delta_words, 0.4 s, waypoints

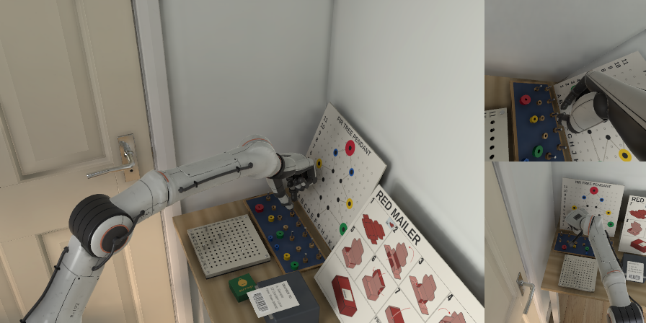R 116 1102 1248, 24 97 -3, 40 -7 91, 2, tips 22 49 176, 23 83 178, 9 62 106, -14 57 94, -30 55 84. Base. Camera 1169, -1 61 79, 100 2 0

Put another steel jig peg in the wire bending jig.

R right 3 down 2 away 1 cw 1 tipright 1 close 1t500500500i500500500m500500500r500500500l500500500 B500500500
